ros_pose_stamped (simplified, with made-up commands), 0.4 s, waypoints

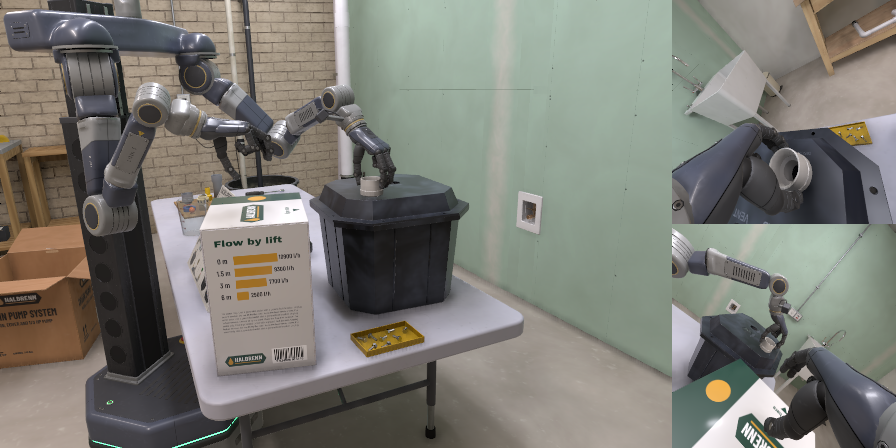R 420 -141 935, 30 29 -91, 66 63 42, 67, tips 15 6 125, 24 88 125, 7 87 125, -10 40 66, -21 39 59. L 630 99 854, 0 0 -100, -94 35 0, 60, tips 15 -10 125, 24 -84 125, 6 -84 125, -10 -41 63, -21 -39 58. Base. Camera 953 -1106 1107, -32 91 -28, 95 32 -4
right_pose: {position: {x: 0.4197, y: -0.1414, z: 0.9350}, orientation: {x: 0.384, y: 0.898, z: 0.199, w: 0.084}}
right_gripper: {position: 0.0668}
right_thumb: {thumb_x: 0.0150, thumb_y: 0.0057, thumb_z: 0.1246}
right_index: {index_x: 0.0239, index_y: 0.0877, index_z: 0.1255}
right_middle: {middle_x: 0.0066, middle_y: 0.0873, middle_z: 0.1247}
right_ring: {ring_x: -0.0099, ring_y: 0.0400, ring_z: 0.0665}
right_little: {little_x: -0.0210, little_y: 0.0385, little_z: 0.0592}
left_pose: {position: {x: 0.6304, y: 0.0985, z: 0.8541}, orientation: {x: 0.571, y: -0.821, z: 0.001, w: 0.001}}
left_gripper: {position: 0.0596}
left_thumb: {thumb_x: 0.0153, thumb_y: -0.0095, thumb_z: 0.1245}
left_index: {index_x: 0.0241, index_y: -0.0843, index_z: 0.1254}
left_middle: {middle_x: 0.0064, middle_y: -0.0840, middle_z: 0.1251}
left_ring: {ring_x: -0.0095, ring_y: -0.0413, ring_z: 0.0628}
left_little: {little_x: -0.0213, little_y: -0.0392, little_z: 0.0577}
base: {forward: 0.0000, left: 0.0000, turn_left: 0.000}

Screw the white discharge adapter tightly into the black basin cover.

right_gripper: {position: 0.0670}
right_thumb: {thumb_x: 0.0159, thumb_y: 0.0049, thumb_z: 0.1238}
right_index: {index_x: 0.0239, index_y: 0.0874, index_z: 0.1260}
right_middle: {middle_x: 0.0061, middle_y: 0.0872, middle_z: 0.1244}
right_ring: {ring_x: -0.0100, ring_y: 0.0400, ring_z: 0.0662}
right_little: {little_x: -0.0207, little_y: 0.0386, little_z: 0.0592}
left_pose: {position: {x: 0.6309, y: 0.0981, z: 0.8541}, orientation: {x: 0.859, y: -0.512, z: -0.001, w: 0.000}}
left_gripper: {position: 0.0567}
left_thumb: {thumb_x: 0.0153, thumb_y: -0.0129, thumb_z: 0.1245}
left_index: {index_x: 0.0241, index_y: -0.0809, index_z: 0.1254}
left_middle: {middle_x: 0.0064, middle_y: -0.0806, middle_z: 0.1251}
left_ring: {ring_x: -0.0100, ring_y: -0.0407, ring_z: 0.0661}
left_little: {little_x: -0.0211, little_y: -0.0392, little_z: 0.0588}
base: {forward: -0.0002, left: 0.0001, turn_left: 0.000}
